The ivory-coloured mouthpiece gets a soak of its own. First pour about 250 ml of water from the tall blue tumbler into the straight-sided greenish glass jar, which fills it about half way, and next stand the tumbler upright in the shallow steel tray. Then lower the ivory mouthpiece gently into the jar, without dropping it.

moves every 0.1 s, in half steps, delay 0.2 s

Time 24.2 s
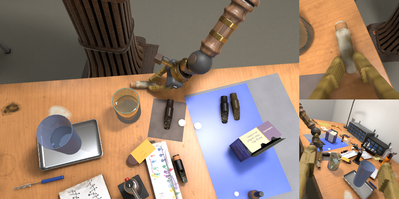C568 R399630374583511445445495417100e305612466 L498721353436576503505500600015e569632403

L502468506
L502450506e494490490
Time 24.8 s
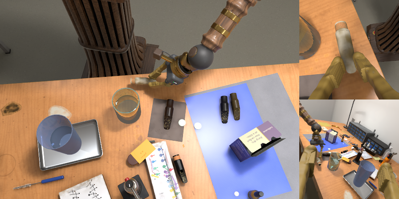C568 R399630374583511445445495417100e305612466 L498712352437578503505500600015e571630407

L492392486499500458500
L491392484500500454500
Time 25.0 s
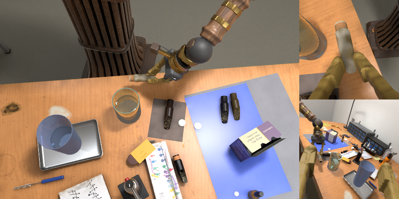C568 R399630374583511445445495417100e305612466 L498704351443582503505500600015e572627408

L489398480500500452500
L483408475498500452500e405396421
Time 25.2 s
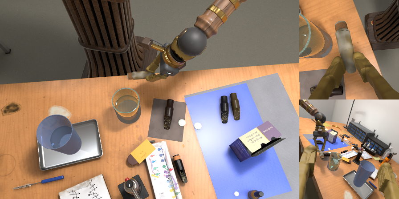C568 R399630374583511445445495417100e305612466 L497695350453588502505500600015e570621407

L477424467498500450500e389404416
L473436461498500452500
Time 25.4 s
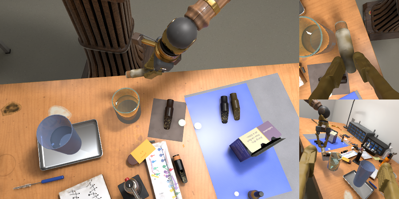C568 R399630374583511445445495417100e305612466 L495686348467594502505500600015e566612404

L469446457498500452500
L466456453498500452500
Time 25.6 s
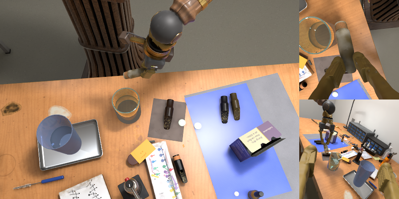C568 R399630374583511445445495417100e305612466 L493680344481598501505500600015e559603399

L464468451496498452500
L464482451496498454500
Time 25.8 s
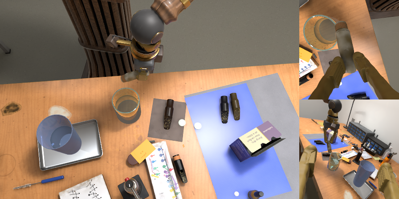C568 R399630374583511445445495417100e305612466 L491675340495600501505499600015e550596394

L466496453497500458500
L471506461499500464500
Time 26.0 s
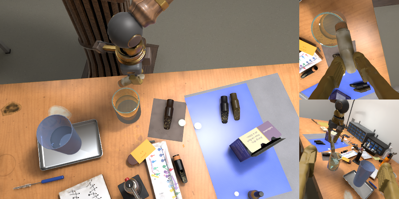C568 R399630374583511445445495417100e305612466 L487673336510600500505499600015e538590389

L479508473497500474500
L488506486497500484500e435534460
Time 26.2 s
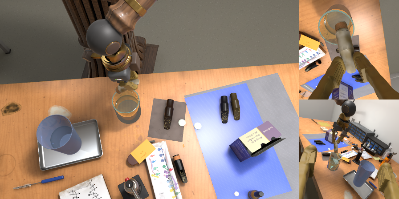C568 R399630374583511445445495417100e305612466 L484673331522598500504499600015e526587385

L496502496
L500500502
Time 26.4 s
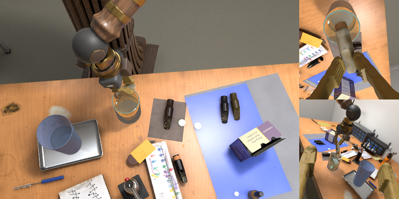C568 R399630374583511445445495417100e305612466 L482674329530596499504499600015e518588382

hold
hold
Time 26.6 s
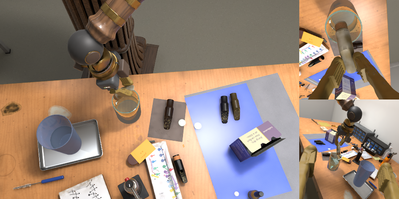C568 R399630374583511445445495417100e305612466 L482674328531595499504500600015e516588381

hold
hold
